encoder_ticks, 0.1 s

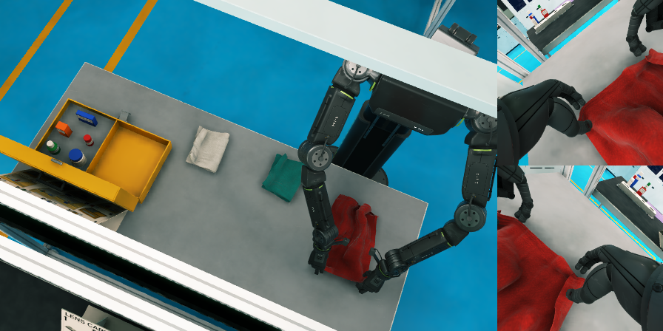R joints 62 7 -116 47 66 -29 59, 564 -33 44, -24 10 -97, 96 14 -22, 37, tips 13 14 105, 20 64 105, 5 64 105, -8 34 55, -18 33 50. L joints 58 24 -108 57 55 -23 60, 561 134 36, -18 -17 -97, -98 11 16, 28, tips 13 -20 104, 19 -61 105, 5 -62 105, -8 -34 54, -18 -33 49. Torso joints 917. Base. Camera 1040 -245 1894, -36 -10 -93, -41 91 6
2757,2127,725,2579,2804,1722,2716,37,13,14,105,20,64,105,5,64,105,-8,34,55,-18,33,50,2713,2320,817,2696,2676,1789,2728,28,13,-20,104,19,-61,105,5,-62,105,-8,-34,54,-18,-33,49,917,0,0,2048

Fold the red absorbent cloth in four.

2761,2128,712,2624,2687,1743,2807,35,13,16,105,20,63,105,5,63,105,-8,33,56,-18,33,49,2688,2349,834,2722,2545,1855,2729,24,13,-21,104,19,-57,105,5,-58,105,-9,-34,56,-18,-33,50,917,0,0,2048
